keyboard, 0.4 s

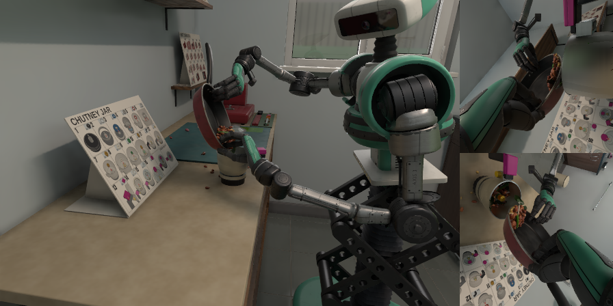R -43 160 1075, -86 45 -25, 43 35 -83, 0, tips 16 40 124, 22 52 126, 5 52 125, -13 55 121, -27 53 108. L -17 289 916, -95 4 31, -18 75 -63, 0, tips 17 -40 124, 23 -52 126, 3 -52 126, -12 -53 120, -27 -58 109. Base. Camera 1244, 1 32 95, 100 -3 0

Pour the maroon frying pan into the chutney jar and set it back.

R> d1 r6 s1 i2 q1 L> d6 r1 w3 i1 q1 index -1 3 -2
